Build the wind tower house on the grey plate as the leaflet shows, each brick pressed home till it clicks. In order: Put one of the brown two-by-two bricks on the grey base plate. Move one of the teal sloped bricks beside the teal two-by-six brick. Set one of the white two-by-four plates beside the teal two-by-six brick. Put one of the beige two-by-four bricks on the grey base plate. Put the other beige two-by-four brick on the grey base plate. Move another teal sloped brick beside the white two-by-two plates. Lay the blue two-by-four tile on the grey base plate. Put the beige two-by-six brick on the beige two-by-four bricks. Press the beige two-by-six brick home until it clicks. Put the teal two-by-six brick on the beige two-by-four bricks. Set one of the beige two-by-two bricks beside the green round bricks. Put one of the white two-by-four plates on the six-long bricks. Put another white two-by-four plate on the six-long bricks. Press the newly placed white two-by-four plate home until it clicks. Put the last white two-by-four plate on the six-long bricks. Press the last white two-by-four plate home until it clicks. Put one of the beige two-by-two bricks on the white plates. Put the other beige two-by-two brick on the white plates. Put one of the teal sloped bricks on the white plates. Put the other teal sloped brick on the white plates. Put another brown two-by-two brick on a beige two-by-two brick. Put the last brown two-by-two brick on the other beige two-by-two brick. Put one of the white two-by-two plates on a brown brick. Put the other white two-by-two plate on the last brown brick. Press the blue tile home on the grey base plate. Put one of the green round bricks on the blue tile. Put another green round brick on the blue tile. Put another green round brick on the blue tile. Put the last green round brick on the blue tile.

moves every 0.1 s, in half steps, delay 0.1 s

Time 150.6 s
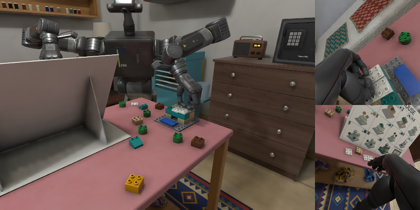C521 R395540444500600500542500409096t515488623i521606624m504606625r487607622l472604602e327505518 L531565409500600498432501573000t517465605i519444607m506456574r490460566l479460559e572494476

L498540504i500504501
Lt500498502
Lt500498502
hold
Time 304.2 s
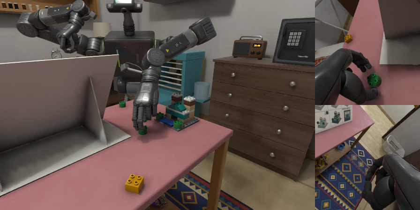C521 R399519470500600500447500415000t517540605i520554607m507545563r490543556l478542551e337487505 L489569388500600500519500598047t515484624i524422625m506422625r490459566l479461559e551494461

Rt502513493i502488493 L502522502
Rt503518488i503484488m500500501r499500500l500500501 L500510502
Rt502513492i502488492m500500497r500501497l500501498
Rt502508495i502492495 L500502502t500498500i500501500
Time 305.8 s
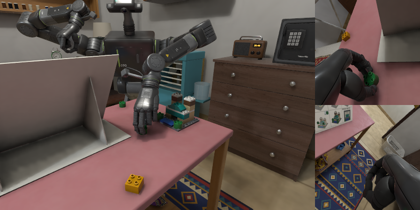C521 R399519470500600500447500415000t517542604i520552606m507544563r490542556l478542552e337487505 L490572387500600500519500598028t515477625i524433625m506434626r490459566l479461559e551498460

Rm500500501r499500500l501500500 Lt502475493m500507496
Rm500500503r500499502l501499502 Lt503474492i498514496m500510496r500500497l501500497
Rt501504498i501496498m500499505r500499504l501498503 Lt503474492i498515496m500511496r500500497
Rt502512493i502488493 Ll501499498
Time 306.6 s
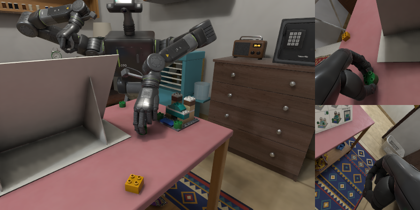C521 R399519470500600500447500415000t517542604i519552606m507544565r490542558l478541553e337487505 L490572387500600500519500598024t514473624i524434626m506434625r490460560l479460554e551498460

Rt501499500i501501500m500501497r499501498l500501498 L512478504500492500500r500499497l500499498
Rt501497501i501502501m500501499l500501499 L528460507500478500500
Ri500502501m500500502r500500501l500500501 L552460515500454500500
Rt500499500i499500500m500499504r500499503l501499503 L575468520500436500500t504475491i497515495r500499499l500499499e516468520
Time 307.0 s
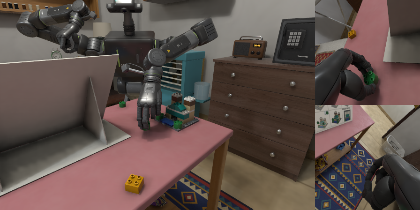C521 R399519470500600500447500415000t517541604i520553607m507545561r490543555l478542550e337487505 L492568388500600500513500599024t514473624i524434626m506434625r490459557l478459552e553495461

Rt501508495i501492495m500499505r500498504l501498504 L587474522500426500500t504472490i497516494m499512495e514468518
Rt502516490i503486490m500500502r500499502l501499502 L589474520500424498500t505468488i497518494m499514494r499498499e514478518
Rt503516490i503485490m500501499r500500499l500500499 L589476520500424498500t505465486i497520493m499516493e516496512
Rt502511494i501490494m500500497r500501497 L579486520500432498500t505465485
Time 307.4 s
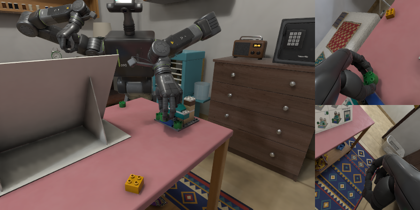C521 R399519470500600500447500415000t518542604i521552606m507544566r490542559l479540554e337486505 L508562392500600500465500594023t515473624i524434626m505434625r490457556l478458551e557490466

Rt502506497i502494497m500500497l500501498 L560510515500448500500i497520492m500515493
Rt501501499i501499499m500500497r500501498l500501498 L534524509500470500500
Rt500498501i499503501m500501497r500501498l500501498 L516522506502486498500
Rt500498501m500500501r500501500l501500500
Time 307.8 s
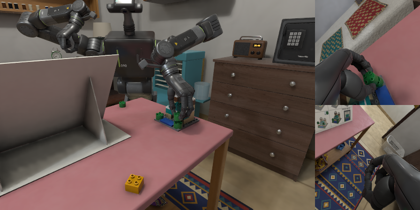C521 R399519470500600500447500415000t518542604i522551606m507544563r490543556l478541551e337487505 L520562394499600499433500575023t515472624i524434626m505434625r489457556l478458551e559492466

Rm500500503r500499502l501499502 L500502502
Rt501504498i501495498m500499505r500498504l501499504
Rt502512493i503488493r500499503
Rt503517488i504484488m500500501r500500501l500500501 L500504504498500502500
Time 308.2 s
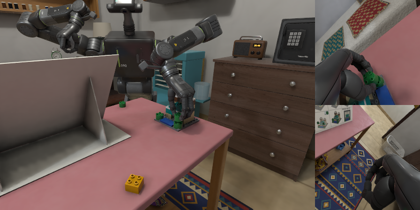C521 R399519470500600500447500415000t518541604i520553607m507544566r490542559l479541553e337487505 L521563395501600500432500573023t515472624i524434625m505434625r489457556l478458551e559492466

Rt502513491i503488491m500500497r500501497l500501498 L500506506494498506500
Rt501508495i502492495r500501497 L500508506492498506500
Rt501504498i502497498m500500497l500501498 L500510504
Rt500499500i501501500m500500497r500501498l500501498 L500512502
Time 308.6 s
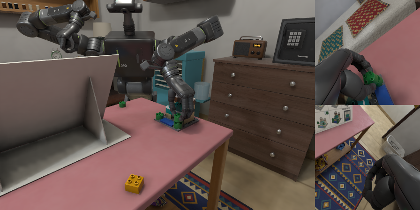C521 R399519470500600500447500415000t518542604i519552606m507544563r490543557l478542552e337487505 L521564395498600496431501573023t515472624i524434625m505434625r489457556l478458551e560493467

Rt500497501i500502501m500501499 L500514502
Ri499502501m500500502r500500501l501499501 L500510502
Rt500499500i499500500m499500504r500499503l501498503
Rt501508495i501492495m499499505r500498504l501498503 L500508502
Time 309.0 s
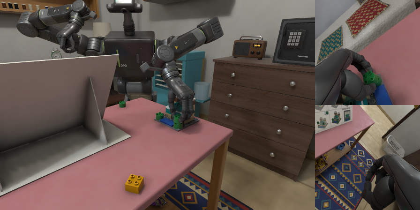C521 R399519470500600500447500415000t518539605i520554607m507544563r490543556l478542551e337487505 L521565395498600496431501573023t515472624i524434625m505434625r489457556l478458551e561494467

Rt502516490i503486490m500500502r500499502
Rt503516490i504486490m500501499r499501499l500501499
Rt502511494i502490494m500500497r500501497l500501498 L500510502
Rt501506497i502494497m500500497 L500516502t504466486i497521493
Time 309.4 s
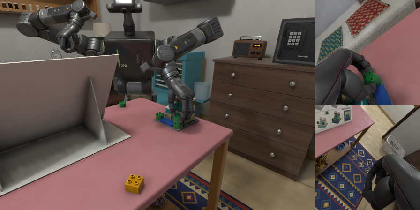C521 R399519470500600500447500415000t517542604i519552606m506545565r490542558l478541553e337487505 L521565395498600496431501573023t515472624i524434625m505435625r489457556l478458551e560494466

Rt501501499i501499499m500500497r500501498l500501498 L500522502
Rt500497501i500502501m500501497r499501498l500501498 L500526504
Ri498503501m500501501r499500500l500501500 L500526504
Rm500500503r500499502l501499502 L500526504502500502500
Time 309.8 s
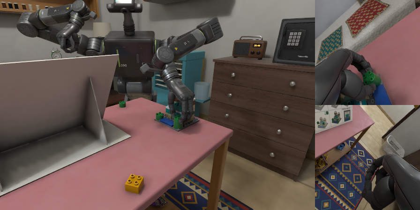C521 R399519471500600500447500415000t518540604i520553607m506545561r490543555l478542550e337487505 L521566395498600495431502573023t515472624i523434625m505435624r489457556l478458551e560494466

Rt500505498i500496498m500499505r500499504l501498504 Lt504465485i498519493
Rt502513493i502488493
Rt503518489i503484489m500500501r500500501l500500501
Rt502513492i503488492m500500497r500501497l500501498
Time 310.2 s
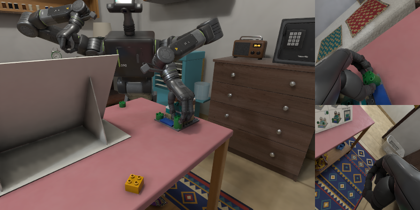C521 R399519471500600500447500415000t517542604i520552606m506544566r490542559l479540554e337487504 L521567395497600495431501572023t515472624i524435625m505434624r489457556l478458551e561495466

Rt502508495i502492495r500501497 L502516502
Rt501503498i501496498m500500497l500501498 L500504502t504468488i497517495m500514495
Rt501498500i501501500m500501497r500501498l500501498 L500502502t501485496i498508498m500506498
Rt500497501i500502501m500501499 L500502504t500501500i500500499m500500499
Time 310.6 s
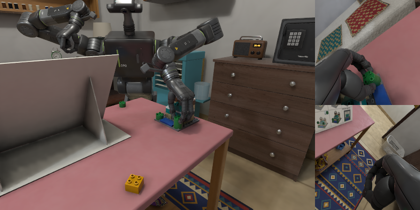C521 R399519470500600500447500415000t517542604i519552606m506544563r490543557l478541552e337487504 L521566395497600496431501572023t515472624i525435625m505434624r489457556l478458551e561495466

Ri500502501m500500502r500499501l501500501 L500502504500500500500i500499500m500499500
Rt500499500i500501500m500499505r500498503l501499503 Lt500501500i500499500m500499500
Rt502508495i502492495r500498504 Lt500501500i500499500m500498500
Rt503516490i503485490m500500502r500500502 Lt500503500i500497500m500497500
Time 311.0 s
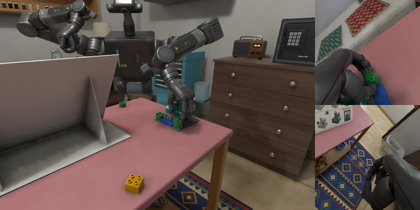C521 R399519470500600500447500415000t517540604i520554607m506544565r490542558l478541552e337487505 L521566395497600496431501572027t514475624i525432626m505432624r489457556l478458551e561494466

Rt503516490i502485490m500501499r500501499l500500499 Lt500509500i499491500m501490501r500502504l501502502
Rt502511494i500491495m500500497r500501497l500501498 Lt500508500i499491500r500501503l501503503
Rt502506497i501495497m500500497 Lt501505500i499495500m501495501r500502507l501502506
Rt502501499i501499499m500500497r500501498l500501498 Lm501501500r500500504
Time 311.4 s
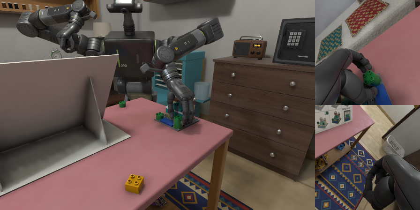C521 R399519470500600500447500415000t516542604i519551606m506544564r490542557l478542552e337487505 L521566395497600496431501572044t514482624i524423626m506423625r490458559l479461553e561494466

Rt501498501i500503501m500501497r500501498l500501498 L502492502i500501500r500500502l500500503e494488500
Rm500500501r499500500l501500500 L502476502m500501500r500500502l500500502
Rt500498501m500500503r500499502l501499502 L494464506500504500500
Rt501504498i501496498m500499505r500499504l501498504 L486462514500508500500t500501500i500499500m500499500r500500502l501500502
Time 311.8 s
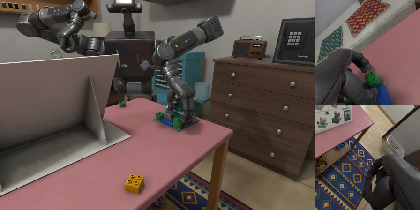C521 R399519470500600500447500415000t517540605i520554607m506545562r490543556l478542550e337487505 L521563395497600496431501572044t515483624i524424626m506424625r490459563l478461558e561493467

Rt502512493i502488493 L461470535500520498500m500498500r500500502
Rt503517489i503484489m500500501r500500501l500500501 L435486562500536498500
Rt502513492i502488492m500500497r500501497l500501498 L416500578500546498500t500501500i500499500r500501501e500480510
Rt502509495i502492495r500501497 L410506584500550498500e496482506
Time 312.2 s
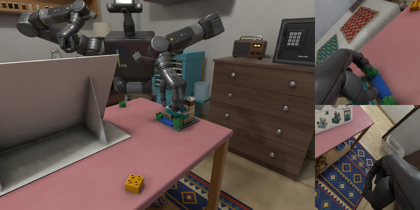C521 R399519470500600500447500415000t517542604i519552606m506544566r490542559l478541553e337487505 L511558404497600497446501584046t515483624i524423626m506422625r490459565l479461559e562489469

Rt501504498i501497498m500500497l500501498 L406506584502552498500e488482500
Rt501499500i501501500m500501497r500501498l500501498 L406506586502552498500e482488494
Rt500497501i500502501m500501499l500500499 L406506586502552498500e474486491
Ri500502501m500500502r500499501l501499501 L408508586502552498500e470484489
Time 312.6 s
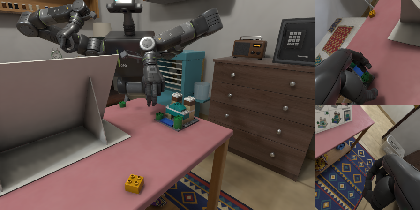C521 R399519470500600500447500415000t517541604i520553606m506545562r490543556l478542550e337487505 L492559421498600498479502598047t515484624i524422626m506422625r490460566l479461559e560486469

Rt500499500i500501500m500499504r500498503l501498503 L406506586502552498500
Rt502508495i502492495m500499505r500499504l501499503 L408506586502550500500
Rt503516490i503485490m500500502r500500502 L410508584502550500500
Rt503516490i502485490m500501499r499501499l500501499 L414510580502548500500e449494479
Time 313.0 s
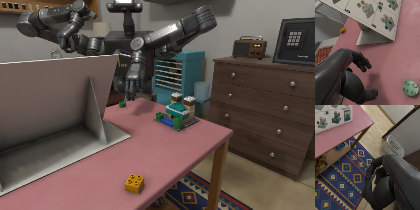C521 R399519470500600500447500415000t518541604i521553606m506544565r490542558l479541553e337487505 L475560436499600499510501599047t515484624i524422626m506422625r490460566l479461559e552484466

Rt502511494i500491495m500500497r499501497l500501498 L435520562502536500500e454498481
Rt502506497i501495497m500500497 L461534537502522500500e468512481
Rt502501499i501499499m500500497r500501498l500501498 L484532518502510500500e484516486
Rt501498501i500503501m500501497r500501498 Le496504496
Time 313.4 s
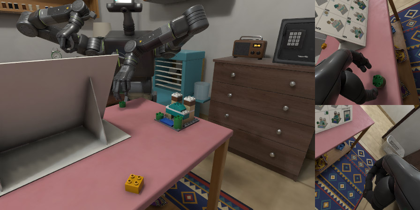C521 R399519470500600500447500415000t516542604i520551606m506544563r490543556l478542551e337486505 L461564449500600500537500593047t515484624i524422626m506422625r490460566l479461559e543484461

Rm500501500r501500500l501500500 L502506502500500502500
Rt500498501m500500503r500499502l501499502
Rt501504498i501496498m500499505r500498504l501498503
Rt502512493i502488493 L502506500
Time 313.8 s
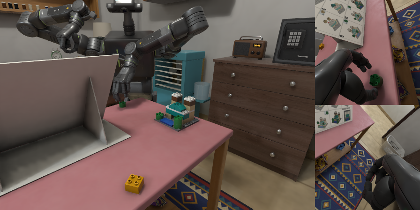C521 R399519470500600500447500415000t517540605i520554607m506545564r490543557l479541552e337487505 L461565450500600500537500593047t515484624i524422626m506422625r490460566l479461559e542486461

Rt503517489i503484489m500500501r500500501l500500501 L502520498
Rt503513492i503488492m500500497r500501497l500501498 L500534498
Rt502509495i502492495r500501497 L500536500
Rt501504498i501497498m500500497 L502528502
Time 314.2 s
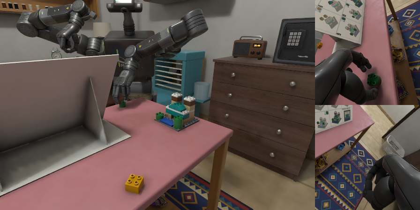C521 R399519470500600500447500415000t517542604i519552606m507544564r490542557l478541552e337487505 L460570449500600501537500593047t515484624i524422626m506422625r490460566l479461559e541488459

Rt501499500i501501500m500501497r500501498l500501498 L502514502
Rt501497501i501503501m500501499l500501499
Ri500502501m500500502r500500501l500500501
Rt500499500i500500501m500499505r500499503l501499503 Lt500496500i500504500m500504500
